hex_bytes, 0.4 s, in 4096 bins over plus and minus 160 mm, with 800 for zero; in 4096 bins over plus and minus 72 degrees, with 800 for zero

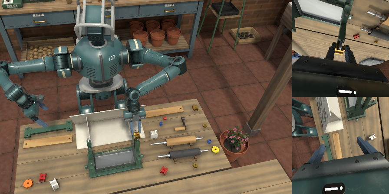R -459 1058 840, 42 90 10, 23 0 -97, 101. L 3 1139 823, 11 88 -47, 97 0 24, 29. Base. Camera 1372, 4 73 69, 100 -5 0

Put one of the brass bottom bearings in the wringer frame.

80080080080080080013E8418008778027FA801FFF800800800
